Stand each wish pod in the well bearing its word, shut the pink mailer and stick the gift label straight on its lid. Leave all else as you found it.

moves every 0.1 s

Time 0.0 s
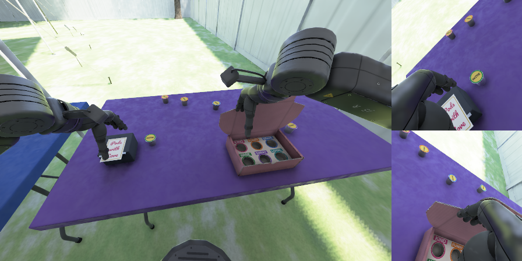C545 R537565329500600500504500600096t515488623i521606624m504606625r487607622l472604602e610539282 L437576318500600500496500400096t515512623i521394624m504394625r488393622l472396602e371561262 E502535

R501499499 L501499499
R501497499 L501496499
R501491498e499495499 L500491498e502497500
R500484498501500500500e498489497 L500484498501500500500e502492498
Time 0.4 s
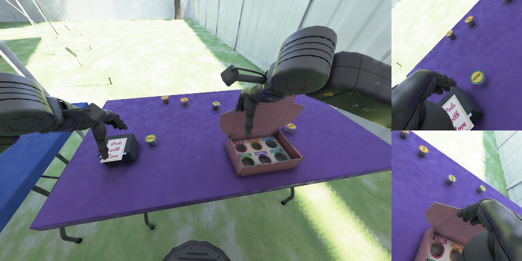C544 R538565330500600500504500600096t515488623i521606624m504606625r487607622l472604602e610540283 L437575318500600500496500400096t515512623i521394624m504394625r488393622l472396602e372562263 E502535

R500478497e498482494 L500479498e503485497
R500475497e498479494 L501475498e504482499
R501470499e497476494 L501470499e505480501
R501473500e497477494 L501472499e505480500
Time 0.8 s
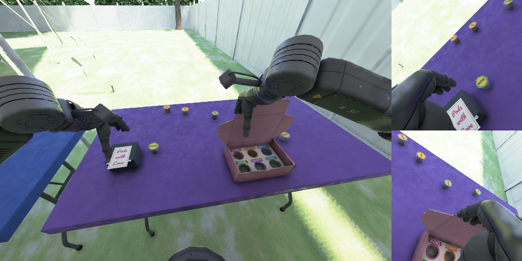C542 R538565335500600501504499600096t515488623i521606624m504606625r487607622l472604602e609540286 L437576323500600500496500400096t515512623i521394624m504394625r488393622l472396602e373564268 E502535

R501474500e498476494 L501474499e504479498
R500477499e498477494 L500477499e503479496
R500475499e498475494 L501475499e503478497
R500476499e499476494 L501475499e503478497
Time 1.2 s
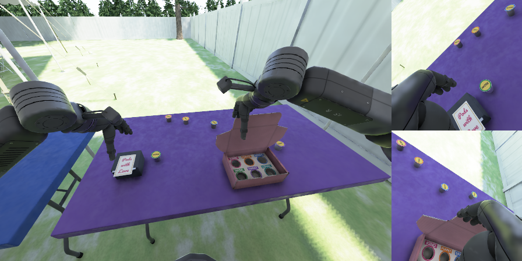C539 R538566341500600501504499600096t515488623i521606624m504606625r487607622l472604602e608544290 L438577330500600500496500400096t515512623i521394624m504394625r488393622l472396602e375568273 E502535

R501476499e499476494 L500476500e502477497
R501478499e499478495 L500478500e502479497
R501479499e499479496 L501478499e502480498
R501478500e499479496 L501477499e503481499
